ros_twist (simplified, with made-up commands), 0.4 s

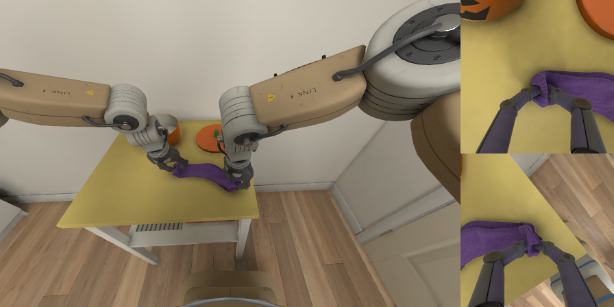R 404 -24 36, 15 -3 -99, -64 -76 -8, 0, tips 0 -17 145, 0 -1 145. L 481 204 16, 26 -1 -96, 12 -99 4, 1, tips 0 19 145, 0 1 145. Base. Head 0 46. Camera 117 1 480, 69 0 -72, 0 -100 0

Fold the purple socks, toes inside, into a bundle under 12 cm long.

right_twist: {linear: {x: 0.060, y: 0.109, z: 0.082}, angular: {x: 0.13, y: -0.24, z: 0.60}}
right_gripper: {position: 0.000}
right_thumb: {thumb_x: 0.000, thumb_y: 0.000, thumb_z: 0.000}
right_index: {index_x: 0.000, index_y: 0.000, index_z: 0.000}
left_twist: {linear: {x: 0.000, y: 0.000, z: 0.000}, angular: {x: 0.00, y: 0.00, z: 0.00}}
left_gripper: {position: 0.000}
left_thumb: {thumb_x: 0.000, thumb_y: 0.000, thumb_z: 0.000}
left_index: {index_x: 0.000, index_y: 0.000, index_z: 0.000}
cmd_vel: {linear: {x: 0.000, y: 0.000}, angular: {z: 0.000}}
head: {pan: 0.00, tilt: 0.00}
